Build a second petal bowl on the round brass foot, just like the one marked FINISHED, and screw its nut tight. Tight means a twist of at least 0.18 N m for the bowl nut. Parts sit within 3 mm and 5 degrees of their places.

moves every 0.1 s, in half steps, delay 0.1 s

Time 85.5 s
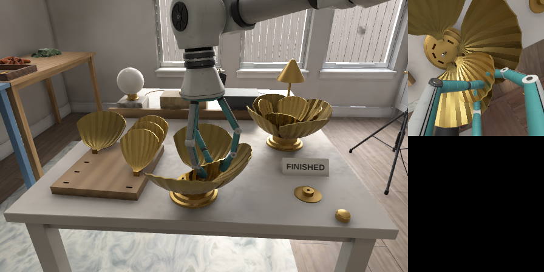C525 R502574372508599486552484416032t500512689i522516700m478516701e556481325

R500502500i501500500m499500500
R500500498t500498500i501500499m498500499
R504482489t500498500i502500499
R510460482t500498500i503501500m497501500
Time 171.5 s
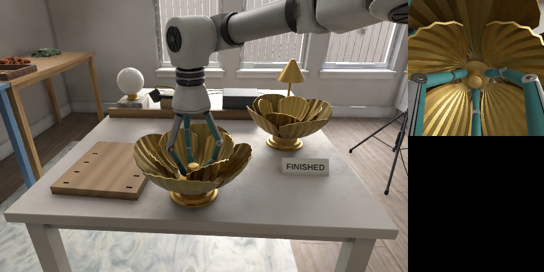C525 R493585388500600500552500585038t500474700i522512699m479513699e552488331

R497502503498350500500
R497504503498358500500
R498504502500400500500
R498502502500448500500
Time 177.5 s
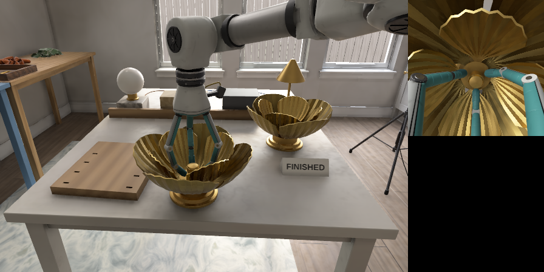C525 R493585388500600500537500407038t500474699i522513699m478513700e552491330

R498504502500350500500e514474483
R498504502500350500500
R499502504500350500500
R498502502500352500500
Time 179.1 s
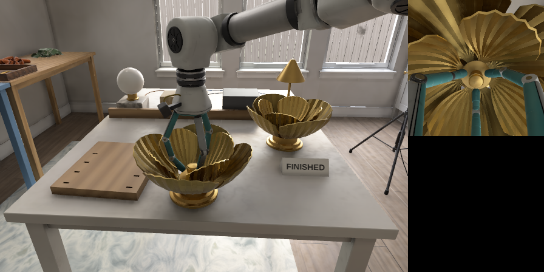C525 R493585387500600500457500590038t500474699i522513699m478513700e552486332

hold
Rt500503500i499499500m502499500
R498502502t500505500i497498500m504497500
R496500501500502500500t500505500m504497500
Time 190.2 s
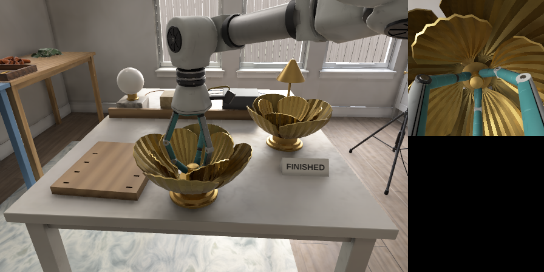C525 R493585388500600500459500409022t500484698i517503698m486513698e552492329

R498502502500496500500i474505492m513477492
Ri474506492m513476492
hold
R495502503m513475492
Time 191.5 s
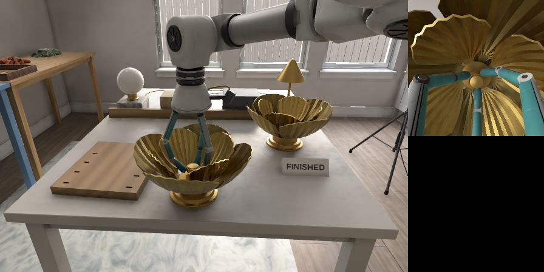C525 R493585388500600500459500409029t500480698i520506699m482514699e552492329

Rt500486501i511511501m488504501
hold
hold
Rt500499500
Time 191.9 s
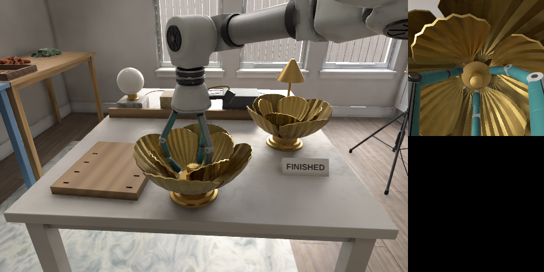C525 R493584388500600500459500409059t500464699i532518700m469518700e552492329

R498494502m499500500
R498472502
R498440502
R497406503
R499384504
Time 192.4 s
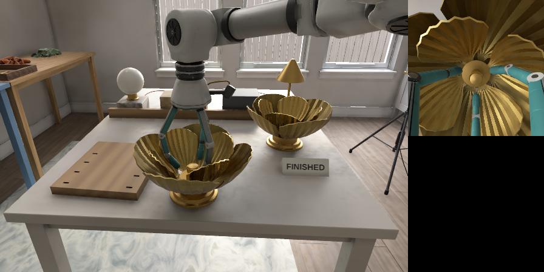C525 R493578387500600500459500409060t500464699i532518700m469518700e553489328

R497382503
R498398502
R497424503
R497452503
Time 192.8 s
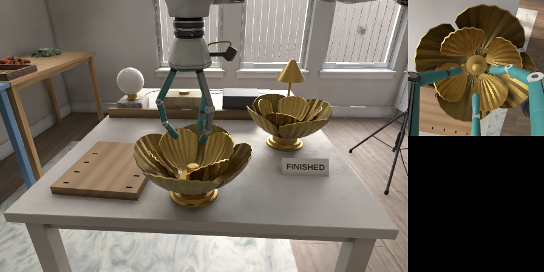C525 R493559388500600501459501409060t500464699i532518700m469518700e554484328

R497476503
hold
hold
hold
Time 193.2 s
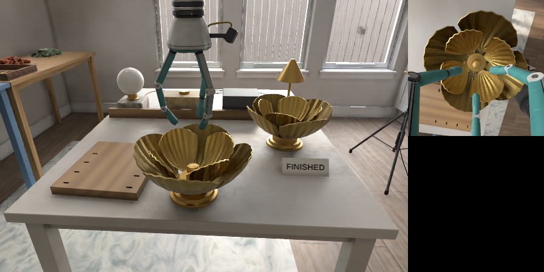C525 R493554388500600500459500409060t500464699i532518700m469518700e554483329

hold
hold
hold
hold
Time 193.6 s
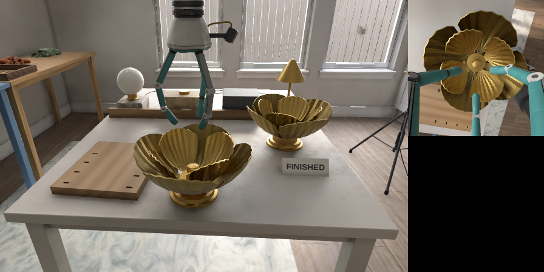C525 R493554388500600500459500409060t500464699i532518700m469518700e554483329

hold
hold
hold
hold
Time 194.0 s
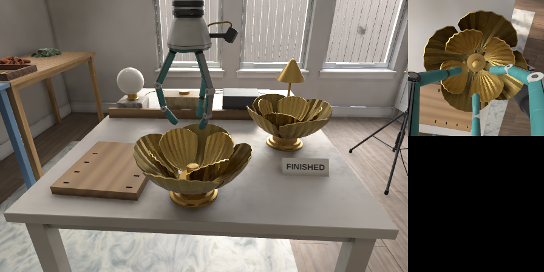C525 R493554388500600500459500409060t500464699i532518700m469518700e554483329

done
